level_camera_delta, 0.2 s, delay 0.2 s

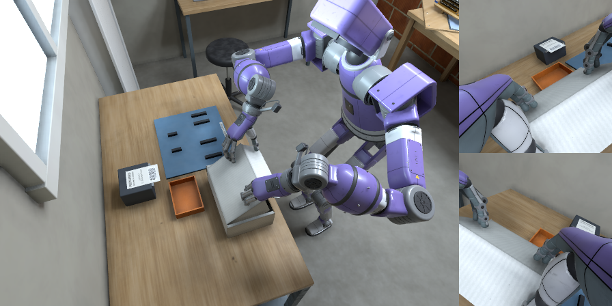R 35 776 610, 18 96 -23, -88 5 -47, 78, tips 15 4 126, 21 95 126, 4 99 126, -13 97 121. L 82 779 458, -2 96 27, 99 -2 13, 78, tips 15 -3 126, 21 -94 126, 4 -97 125, -13 -96 122. Base. Camera 938, -2 79 62, 100 2 0

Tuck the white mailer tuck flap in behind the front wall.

R498511498493497521496t500501499i500497499m500497500r500495500 L496511500493503523494t501496499i500503499m500503500r500506500 B500500500
